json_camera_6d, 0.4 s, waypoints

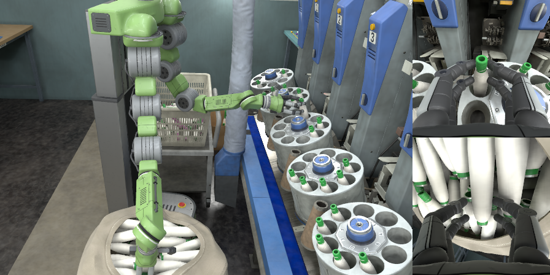R -208 429 1137, -19 64 74, 7 76 -64, 44, tips 19 -32 147, 18 28 146, -18 33 147, -18 -33 147. L 435 -147 1549, 99 9 8, 3 50 -86, 15, tips 18 15 146, 18 -16 146, -18 -21 147, -18 19 147. Base. Camera 1566, 3 -86 -50
{"right": {"position": [-0.208, 0.429, 1.137], "rotation": [0.979, 0.068, 0.194, 0.074, 0.763, -0.642], "gripper": 0.044, "thumb": [0.019, -0.032, 0.147], "index": [0.018, 0.028, 0.146], "middle": [-0.018, 0.033, 0.147], "ring": [-0.018, -0.033, 0.147]}, "left": {"position": [0.435, -0.147, 1.549], "rotation": [0.117, -0.859, -0.498, 0.026, 0.504, -0.863], "gripper": 0.015, "thumb": [0.018, 0.015, 0.146], "index": [0.018, -0.016, 0.146], "middle": [-0.018, -0.021, 0.147], "ring": [-0.018, 0.019, 0.147]}, "base": [0.000, 0.000, 0.000]}

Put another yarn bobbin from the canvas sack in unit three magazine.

{"right": {"position": [-0.210, 0.436, 1.147], "rotation": [0.979, 0.066, 0.194, 0.075, 0.765, -0.640], "gripper": 0.019, "thumb": [0.018, -0.019, 0.144], "index": [0.018, 0.014, 0.142], "middle": [-0.018, 0.015, 0.142], "ring": [-0.018, -0.015, 0.142]}, "left": {"position": [0.435, -0.147, 1.549], "rotation": [0.116, -0.859, -0.498, 0.027, 0.504, -0.863], "gripper": 0.029, "thumb": [0.018, 0.026, 0.146], "index": [0.018, -0.025, 0.146], "middle": [-0.018, -0.030, 0.147], "ring": [-0.018, 0.028, 0.147]}, "base": [0.000, 0.000, 0.000]}
